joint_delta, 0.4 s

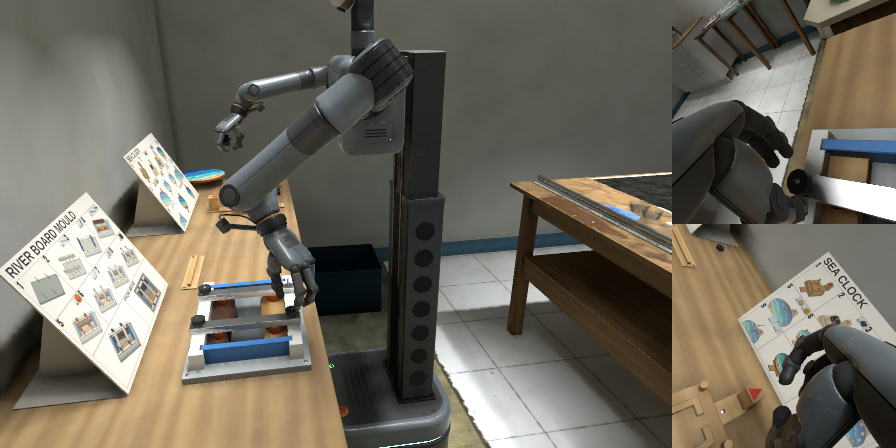R joints -34 88 23 118 100 -46 -22, 459 -420 214, 0 1 -100, 83 55 1, 11, tips 17 27 108, 26 65 109, 6 44 75, -13 40 66. L joints 49 105 -85 111 -106 83 -25, 297 496 106, 1 -1 -100, 66 -75 1, 41, tips 17 -18 123, 26 -75 124, 6 -75 124, -13 -40 66. Torso joints 724. Base. Camera 318 1348 590, -13 -92 -36, -99 14 -2

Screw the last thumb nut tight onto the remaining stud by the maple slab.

R499500502501499500501501t500500500i501501500m500500500r500500500 L553513560560443546356499t500500500i500499500m500499500r500500500 B500500500
